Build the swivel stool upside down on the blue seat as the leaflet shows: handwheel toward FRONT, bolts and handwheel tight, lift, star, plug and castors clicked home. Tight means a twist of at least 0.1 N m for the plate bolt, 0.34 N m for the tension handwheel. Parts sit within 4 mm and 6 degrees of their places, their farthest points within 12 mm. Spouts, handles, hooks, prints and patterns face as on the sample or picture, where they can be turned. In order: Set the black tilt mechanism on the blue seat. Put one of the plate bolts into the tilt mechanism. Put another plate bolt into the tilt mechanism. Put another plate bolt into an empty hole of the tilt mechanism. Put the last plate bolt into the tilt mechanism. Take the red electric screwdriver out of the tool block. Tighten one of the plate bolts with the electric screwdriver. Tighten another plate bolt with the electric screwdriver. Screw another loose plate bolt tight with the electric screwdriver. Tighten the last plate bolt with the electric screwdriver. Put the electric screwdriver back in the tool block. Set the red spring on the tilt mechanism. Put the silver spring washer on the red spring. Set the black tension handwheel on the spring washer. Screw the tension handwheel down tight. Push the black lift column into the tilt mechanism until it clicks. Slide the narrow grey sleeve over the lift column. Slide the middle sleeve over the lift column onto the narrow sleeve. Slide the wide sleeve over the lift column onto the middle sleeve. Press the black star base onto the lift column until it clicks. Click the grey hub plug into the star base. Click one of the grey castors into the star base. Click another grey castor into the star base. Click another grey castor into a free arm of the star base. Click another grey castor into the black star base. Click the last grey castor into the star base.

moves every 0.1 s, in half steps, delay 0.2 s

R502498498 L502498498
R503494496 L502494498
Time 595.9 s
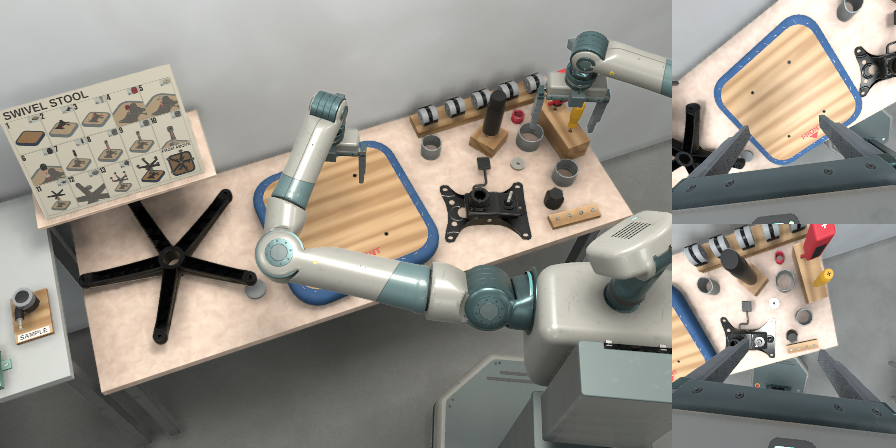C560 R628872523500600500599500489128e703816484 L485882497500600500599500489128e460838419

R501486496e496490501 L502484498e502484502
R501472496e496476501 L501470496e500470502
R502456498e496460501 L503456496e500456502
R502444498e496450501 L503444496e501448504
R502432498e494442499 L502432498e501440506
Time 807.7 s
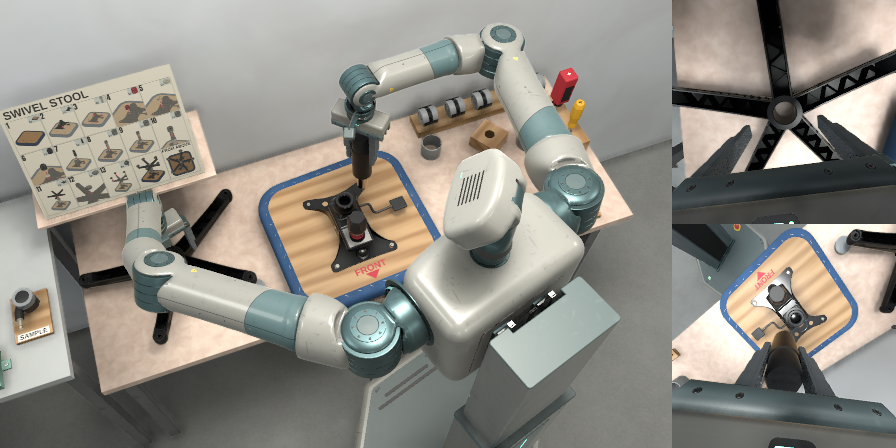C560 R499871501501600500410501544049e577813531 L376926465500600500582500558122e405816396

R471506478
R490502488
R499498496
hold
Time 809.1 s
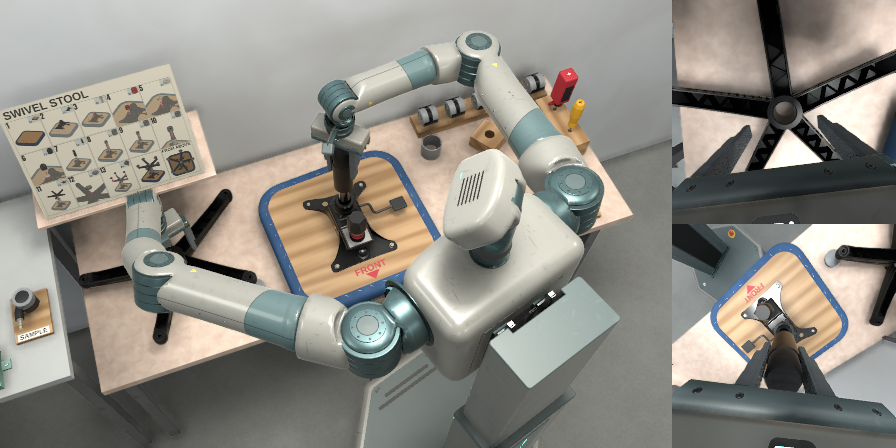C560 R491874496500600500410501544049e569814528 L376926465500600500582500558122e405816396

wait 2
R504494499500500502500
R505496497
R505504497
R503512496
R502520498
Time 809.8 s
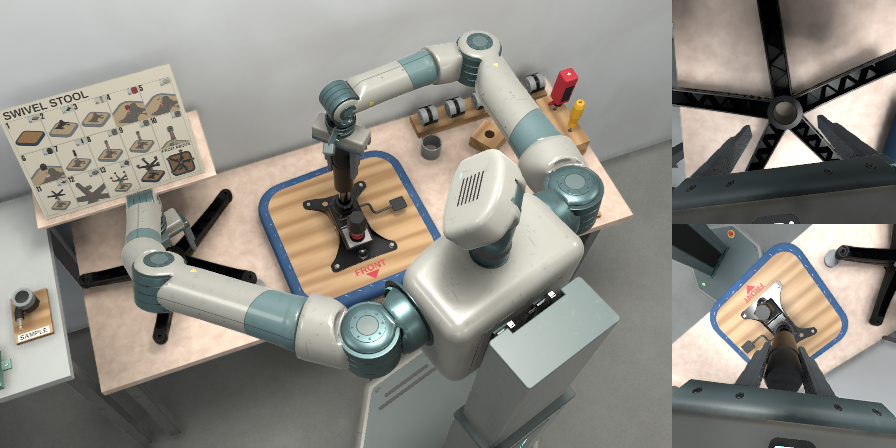C560 R491875496500600499410500544049e570815528 L376926465500600500582500558122e405816396

R502524498
R504526499
R504526499
R504526499
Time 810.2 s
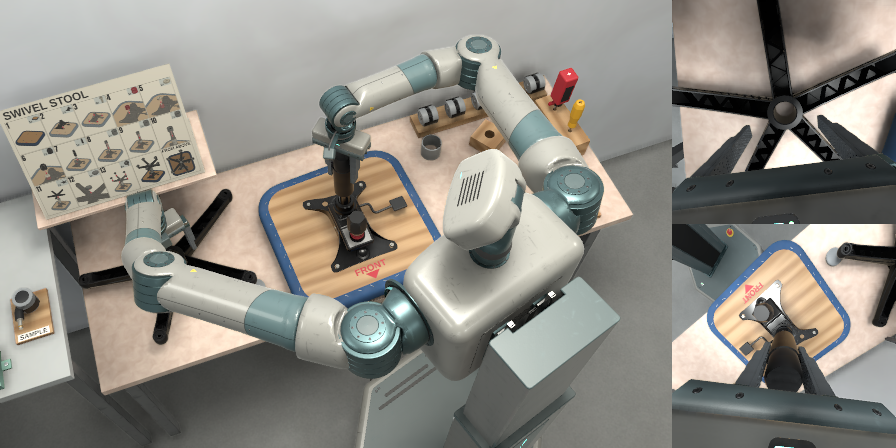C560 R491880495500600500410500544049e570818528 L376926465500600500582500558122e405816396

R502526498
R504524499
R504530499
R504530499
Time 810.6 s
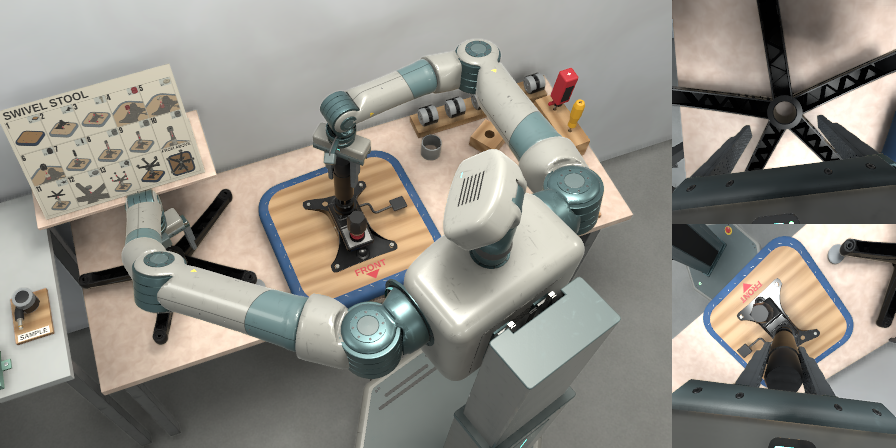C560 R491883496500600500410500544050e570820528 L376926465500600500582500558122e405816396

R504532499
hold
hold
R504520499
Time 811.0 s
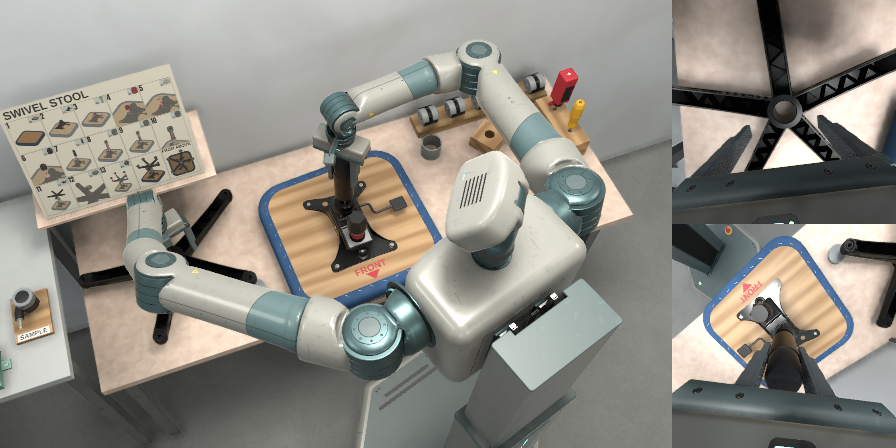C560 R491883496500600500410500544049e570820528 L377926465500600500582500558122e405816396

R504510499
R504500499
R504490499
R504488499
hold
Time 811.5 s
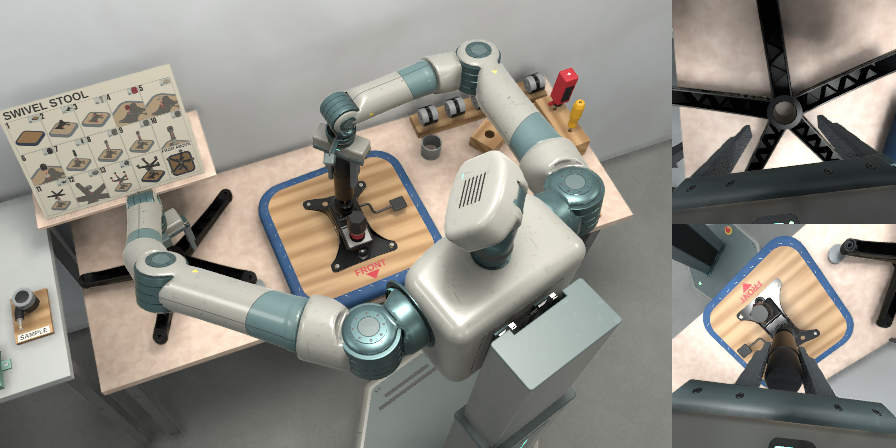C560 R491883496500600500410500544049e570820528 L376927465500600500582500558122e405816396

hold
hold
hold
R504496499500500502521
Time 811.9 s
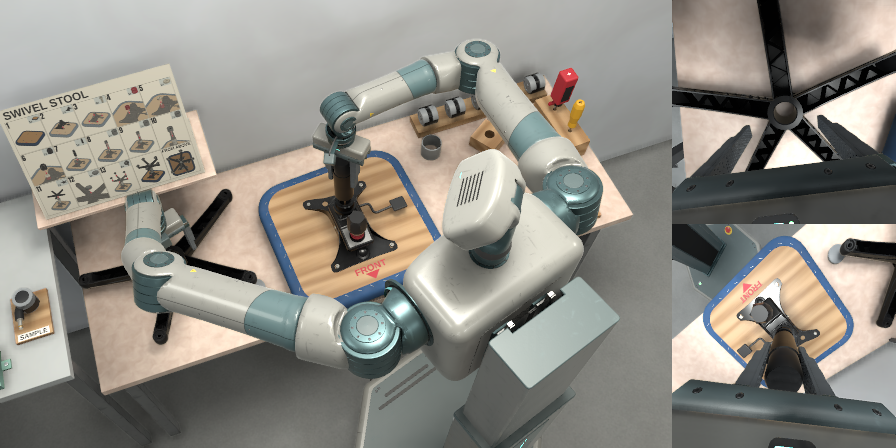C560 R491883496500600500410500544049e570820528 L376926465500600500582500558122e405816396

hold
R504490499
R504486499
R502470500
